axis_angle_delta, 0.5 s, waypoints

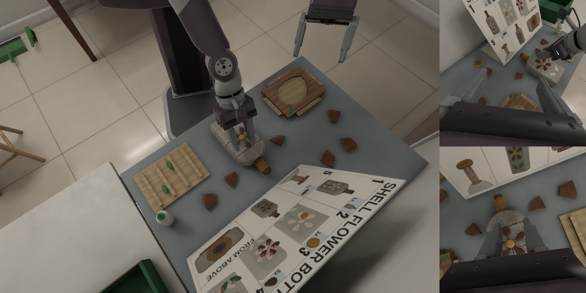R 534 108 91, 52 16 -84, 28 -96 -2, 40. L 413 312 245, 72 -34 -60, -52 -84 -16, 94. Base. Camera 780 1 675, -39 6 -92, 20 98 -2

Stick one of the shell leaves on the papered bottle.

right position: -0.2 -9.8 -0.7; rotation: 0.06 0.14 -0.99 38.4; gripper: 4.7
left position: 0.0 0.0 0.0; rotation: 0.86 0.29 0.42 0.1
base: 0.0 0.0 0.0
